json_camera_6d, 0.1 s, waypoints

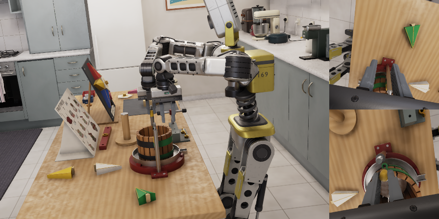R -61 8 1890, 7 89 46, 99 -11 5, 15. L 14 35 1535, 8 95 29, -99 10 -6, 27. Base. Camera 776, -8 -95 -29
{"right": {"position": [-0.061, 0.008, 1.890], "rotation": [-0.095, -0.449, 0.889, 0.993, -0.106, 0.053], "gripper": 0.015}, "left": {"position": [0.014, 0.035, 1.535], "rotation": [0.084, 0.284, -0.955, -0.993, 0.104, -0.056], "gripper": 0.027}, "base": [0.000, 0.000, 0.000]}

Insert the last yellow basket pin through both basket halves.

{"right": {"position": [-0.062, 0.011, 1.891], "rotation": [-0.087, -0.449, 0.890, 0.994, -0.101, 0.046], "gripper": 0.000}, "left": {"position": [0.015, 0.035, 1.535], "rotation": [0.079, 0.283, -0.956, -0.993, 0.103, -0.052], "gripper": 0.027}, "base": [0.000, 0.000, 0.000]}
